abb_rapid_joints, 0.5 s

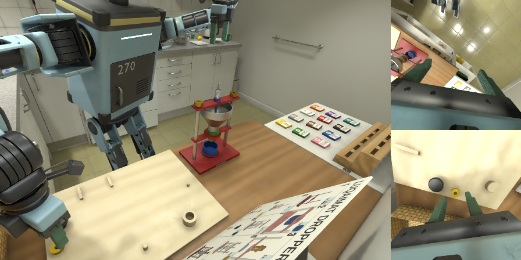R joints 115 84 -112 90 -88 80 -90, 391 -580 62, -1 0 -100, 100 9 -1, 44. L joints 121 40 -71 105 113 -115 73, 389 190 349, 0 0 -100, 0 100 0, 110. Torso joints 494. Base. Camera 730 -638 488, -37 74 -56, 87 49 6
T_ROB_R: MoveAbsJ [114.5,83.8,-112.0,89.7,-88.5,79.5,-89.8], vmax, fine, tool0;
T_ROB_R: g_MoveTo 44.4;
T_ROB_L: MoveAbsJ [120.9,40.0,-70.7,105.4,113.0,-114.7,73.0], vmax, fine, tool0;
T_ROB_L: g_MoveTo 110.0;
Set_torso [493.7];
Set_base [0.0,0.0,0.0];

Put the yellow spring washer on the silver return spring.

T_ROB_R: MoveAbsJ [113.2,83.8,-112.5,89.1,-88.5,77.6,-90.7], vmax, fine, tool0;
